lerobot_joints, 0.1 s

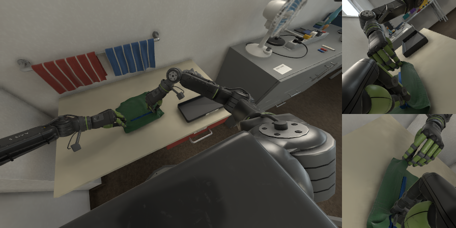R joints 43 39 -49 96 89 -71 -52, 443 -102 829, 0 12 -99, 0 99 12, 0, tips 13 40 123, 19 49 125, 5 47 125, -12 47 122, -27 49 109. L joints 82 46 -116 93 -5 35 67, 431 71 831, 1 -49 -87, -1 87 -49, 0, tips 12 -47 124, 25 -46 124, 3 -52 128, -13 -47 122, -28 -49 109. Torso joints 393. Base. Head -26 57. Camera 85 -30 1348, 48 -24 -84, -44 -90 0
{"right_j1.pos": 43.3, "right_j2.pos": 39.1, "right_j3.pos": -48.8, "right_j4.pos": 96.0, "right_j5.pos": 89.5, "right_j6.pos": -70.5, "right_j7.pos": -52.2, "right_grip.pos": 0, "right_thumb_x.pos": 12.8, "right_thumb_y.pos": 40.3, "right_thumb_z.pos": 123.2, "right_index_x.pos": 19.4, "right_index_y.pos": 48.9, "right_index_z.pos": 125.1, "right_middle_x.pos": 4.7, "right_middle_y.pos": 47.2, "right_middle_z.pos": 124.6, "right_ring_x.pos": -12.4, "right_ring_y.pos": 47.4, "right_ring_z.pos": 121.8, "right_little_x.pos": -27.2, "right_little_y.pos": 49.3, "right_little_z.pos": 109.5, "left_j1.pos": 81.6, "left_j2.pos": 46.1, "left_j3.pos": -116.5, "left_j4.pos": 92.7, "left_j5.pos": -4.7, "left_j6.pos": 35.1, "left_j7.pos": 67.1, "left_grip.pos": 0, "left_thumb_x.pos": 12.1, "left_thumb_y.pos": -47.3, "left_thumb_z.pos": 124.1, "left_index_x.pos": 24.6, "left_index_y.pos": -46.4, "left_index_z.pos": 124.4, "left_middle_x.pos": 3.0, "left_middle_y.pos": -51.7, "left_middle_z.pos": 127.6, "left_ring_x.pos": -12.6, "left_ring_y.pos": -47.3, "left_ring_z.pos": 121.9, "left_little_x.pos": -27.6, "left_little_y.pos": -48.8, "left_little_z.pos": 109.2, "t1.pos": 393.0, "forward.pos": 0.0, "left.pos": 0.0, "turn_left.pos": 0.0, "pan.pos": -25.8, "tilt.pos": 57.3}

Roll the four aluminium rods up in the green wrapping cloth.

{"right_j1.pos": 44.9, "right_j2.pos": 37.2, "right_j3.pos": -48.3, "right_j4.pos": 90.9, "right_j5.pos": 91.6, "right_j6.pos": -72.0, "right_j7.pos": -56.3, "right_grip.pos": 0, "right_thumb_x.pos": 17.0, "right_thumb_y.pos": 57.4, "right_thumb_z.pos": 116.2, "right_index_x.pos": 19.5, "right_index_y.pos": 34.9, "right_index_z.pos": 118.9, "right_middle_x.pos": 4.6, "right_middle_y.pos": 43.0, "right_middle_z.pos": 122.4, "right_ring_x.pos": -12.4, "right_ring_y.pos": 47.5, "right_ring_z.pos": 121.7, "right_little_x.pos": -27.3, "right_little_y.pos": 50.0, "right_little_z.pos": 109.5, "left_j1.pos": 82.6, "left_j2.pos": 44.0, "left_j3.pos": -116.8, "left_j4.pos": 89.6, "left_j5.pos": -4.7, "left_j6.pos": 35.5, "left_j7.pos": 68.9, "left_grip.pos": 0, "left_thumb_x.pos": 17.7, "left_thumb_y.pos": -68.5, "left_thumb_z.pos": 115.0, "left_index_x.pos": 19.0, "left_index_y.pos": -35.5, "left_index_z.pos": 118.9, "left_middle_x.pos": 4.1, "left_middle_y.pos": -41.1, "left_middle_z.pos": 122.4, "left_ring_x.pos": -12.6, "left_ring_y.pos": -47.6, "left_ring_z.pos": 121.9, "left_little_x.pos": -27.5, "left_little_y.pos": -49.6, "left_little_z.pos": 109.2, "t1.pos": 393.0, "forward.pos": 0.0, "left.pos": 0.0, "turn_left.pos": 0.0, "pan.pos": -25.8, "tilt.pos": 57.3}
